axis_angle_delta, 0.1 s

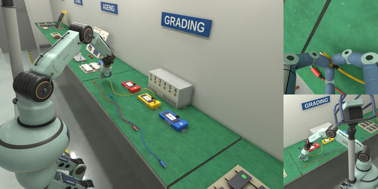R 476 465 42, -2 50 -87, 3 -87 -50, 8, tips 0 -11 128, 11 4 133, -13 6 132. Base. Camera -28 -858 686, 48 72 -50, 84 -55 2

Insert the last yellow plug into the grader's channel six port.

position: 0.0 -0.3 0.9; rotation: -0.29 0.88 -0.38 0.1; gripper: 0.0; thumb: 0.0 0.0 0.1; index: -1.2 -0.3 -0.8; middle: 1.1 -0.3 -0.7
base: 0.0 0.0 0.0
